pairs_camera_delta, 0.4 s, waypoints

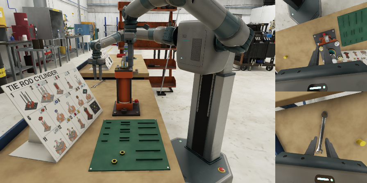R -322 -104 1465, -1 95 33, 96 10 -28, 34. L -38 -149 985, -1 95 32, -10 32 -94, 16. Base. Camera 430, 1 -94 -33

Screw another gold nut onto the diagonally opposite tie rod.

R: position x=+0 y=+0 z=+0 rotation rx=+0.0 ry=-0.5 rz=-0.2 | L: position x=-1 y=-1 z=+1 rotation rx=-0.7 ry=+61.9 rz=+21.3 grip=-16 | base forward=+0 left=+0 turn_left=+0.0
